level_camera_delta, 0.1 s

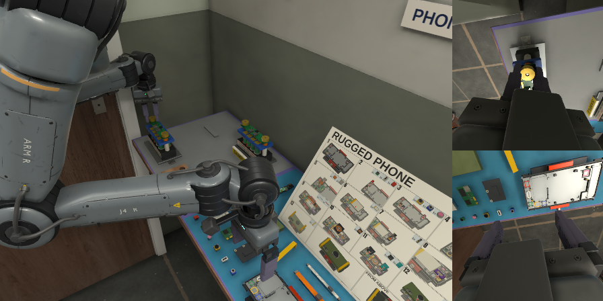R 46 571 389, 0 100 0, 51 0 -86, 94. L -281 584 982, 0 100 0, 98 0 19, 24. Base. Camera 1497, -1 60 80, 100 2 0

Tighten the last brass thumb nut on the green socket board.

R500500500 L499500501500522500515 B500500500
